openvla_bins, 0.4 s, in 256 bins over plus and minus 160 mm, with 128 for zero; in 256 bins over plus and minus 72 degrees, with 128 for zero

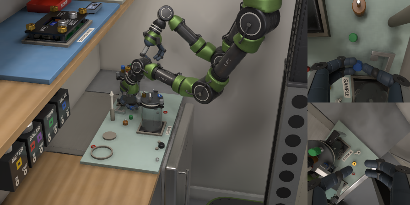R -4 -201 2225, 0 87 49, 81 -28 51, 24, tips 0 -21 129, 12 20 130, -12 20 131. L -105 30 2164, 7 88 47, -95 -9 30, 10, tips 0 15 129, 12 -13 130, -12 -13 131. Base. Camera 1117, 0 -87 -49

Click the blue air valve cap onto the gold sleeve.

128 128 128 128 128 128 49 128 128 128 128 128 128 128 128 128 147 90 76 127 120 124 0 128 128 128 128 128 128 128 128 128 128 128 128
